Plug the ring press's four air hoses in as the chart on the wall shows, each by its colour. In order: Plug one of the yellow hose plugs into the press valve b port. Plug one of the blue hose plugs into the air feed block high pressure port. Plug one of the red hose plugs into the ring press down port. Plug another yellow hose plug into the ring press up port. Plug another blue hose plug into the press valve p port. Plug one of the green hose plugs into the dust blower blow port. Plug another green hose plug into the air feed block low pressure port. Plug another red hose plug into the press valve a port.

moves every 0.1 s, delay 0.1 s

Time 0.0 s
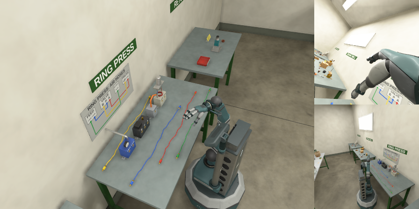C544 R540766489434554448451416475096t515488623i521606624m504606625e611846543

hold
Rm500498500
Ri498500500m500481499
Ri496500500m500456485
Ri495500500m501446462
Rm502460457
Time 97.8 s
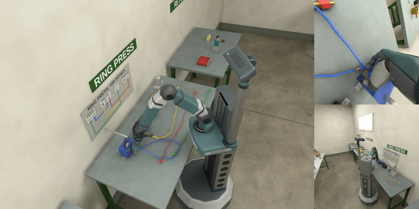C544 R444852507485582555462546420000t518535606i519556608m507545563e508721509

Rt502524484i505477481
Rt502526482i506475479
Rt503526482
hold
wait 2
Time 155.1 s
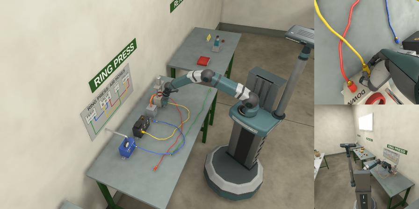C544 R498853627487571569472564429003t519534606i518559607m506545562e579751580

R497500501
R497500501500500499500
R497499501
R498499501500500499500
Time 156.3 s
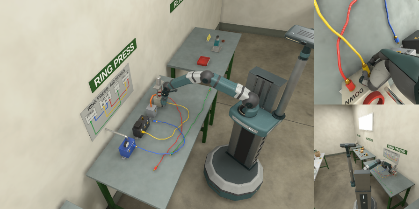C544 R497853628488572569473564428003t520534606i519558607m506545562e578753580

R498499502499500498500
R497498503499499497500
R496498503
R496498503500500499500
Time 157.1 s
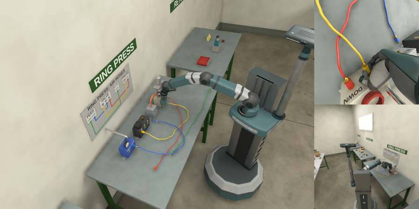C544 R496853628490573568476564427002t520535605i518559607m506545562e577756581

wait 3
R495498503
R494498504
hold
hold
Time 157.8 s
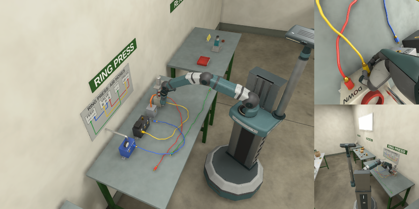C544 R495853628490573568476564427002t521535605i518559607m506545562e576757581

Rt500524484i505477483
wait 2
R497498502t499513493i502487493
R499499501t500499500i500499500
R500499500t500498500i500502500
R499499500500500500500t500496502i500503500
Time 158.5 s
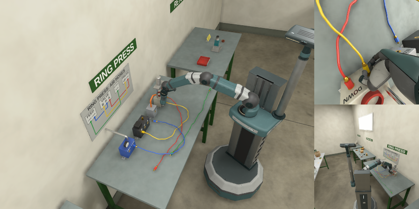C544 R495852628489573568476564427003t521534605i518559607m506545562e577756581

Rt498493500i499507500m500499503
R501500500t497492500i499507500
R505500498500502502500t497496500i499504500m500499509
R509499495500504503500t498500500
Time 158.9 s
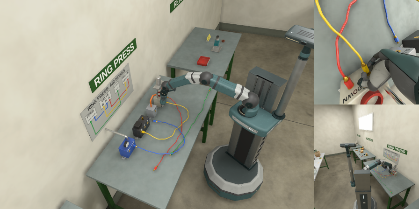C544 R495852628489573568476564427013t520527606i518566608m506544565e577756581

R512499493500505504500m500500506
R512499493500505504500m500500503
R508500496m500500502
R503500498500501501500
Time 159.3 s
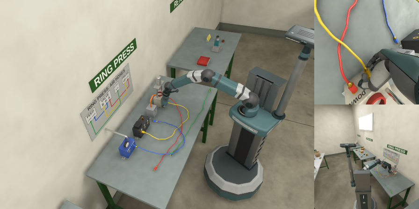C544 R500852626490572569468563429014t518527606i517567608m506544573e579749580

Rm500500501
Rt500505500i501495500
hold
Ri501495500
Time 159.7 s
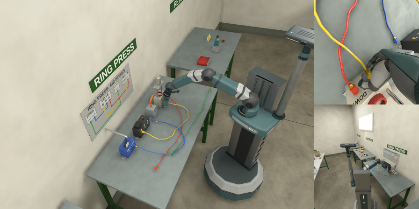C544 R500852626490572569467563430012t518528606i517566608m506543574e580748579

Ri500495500
Rt500501500i500495500
Rt500502500i500495500
Rt500503500i501495500
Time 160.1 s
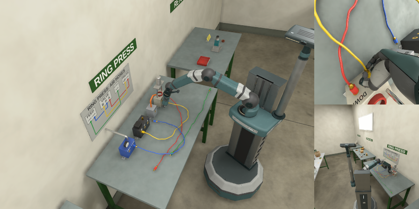C544 R500852626490572569467563430004t518532606i518560608m506543574e580748579

Rt500503500i501495500
Rt500503498i501496497
Rt502514492i503487491m500500498
Rt503523484i505479483m500500497
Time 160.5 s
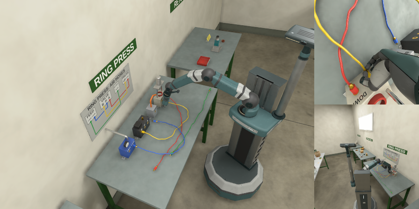C544 R500852626490572569467563430001t518534607i519556609m506543574e580748579

Rt504526482i506477481m500500497
Rt504527481i506475480m500500497
Rm500500497
Rt504527480m500500497
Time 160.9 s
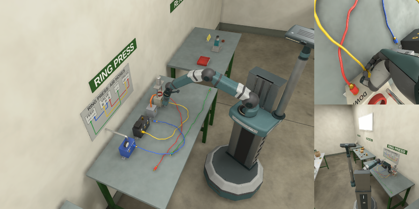C544 R500852626490572569467563430001t518534607i519556608m506544571e580748579

Ri506475479m500500497
hold
Rt504527479m500500497
hold
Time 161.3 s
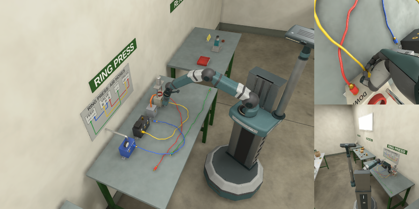C544 R500852626490572569467563430000t518534607i519556609m506544567e580748579

Rm500500497
hold
R499499501
R498499502m500501499
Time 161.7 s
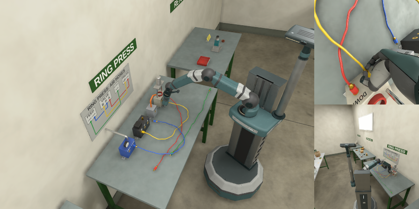C544 R500852626490572569467563430000t518535607i519556609m506544564e580748579

R497499502
R496498503
hold
hold
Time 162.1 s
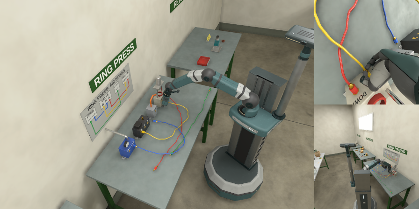C544 R500852626490572569467563430001t519535607i519556609m506545563e579748580

R497499502
R497499502
hold
hold
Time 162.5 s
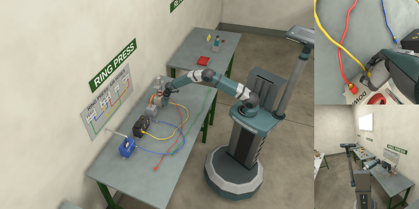C544 R500852626490572569467563430001t519535607i519556608m506545563e579749580

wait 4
R496497503
R495496504
R493495504
R492495505
hold
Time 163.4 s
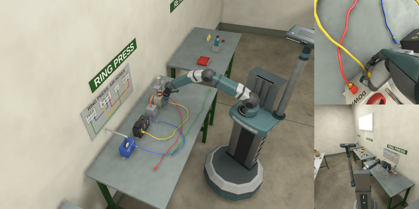C544 R500852626491572569468563429001t519535607i519556608m506545563e579749580

hold
R492496506
R491496507
R491495508
R490495508
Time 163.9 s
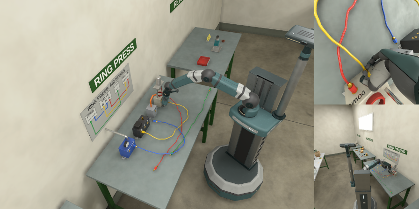C544 R499851626491572569468563429001t519535607i519556608m506545563e579750580

hold
hold
hold
hold
